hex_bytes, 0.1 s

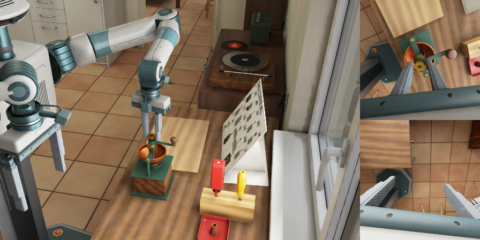R -308 620 694, 0 100 0, -36 0 -93, 128. L -93 841 1208, 0 100 0, 91 0 -42, 36. Base. Camera 1080, 0 54 84, 100 -1 0

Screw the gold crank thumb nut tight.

800800800800800800000800800800800800800B8B800800800
